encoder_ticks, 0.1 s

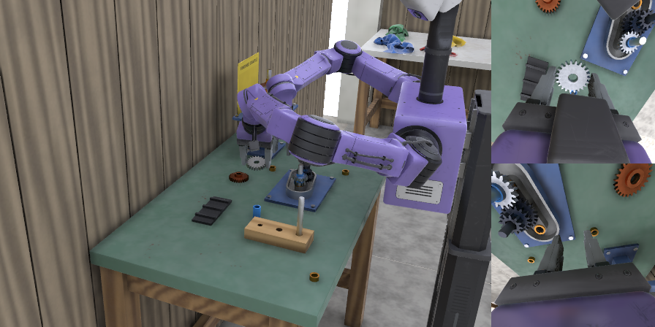R joints 110 28 75 101 69 111 -49, 461 -88 109, -2 -16 -99, 99 -11 0, 38. L joints 118 44 69 105 -39 -81 -8, 491 100 145, 4 -31 -95, -100 -8 -1, 59. Torso joints 715. Base. Camera 96 1508 807, 26 -87 -42, -95 -30 2
3300,2366,2902,3202,2827,3308,1485,38,3386,2549,2836,3243,1599,1132,1957,59,715,0,0,2048

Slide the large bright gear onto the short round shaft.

3283,2387,2833,3179,2783,3259,1363,38,3433,2482,2840,3333,1597,1131,2089,54,715,0,0,2048
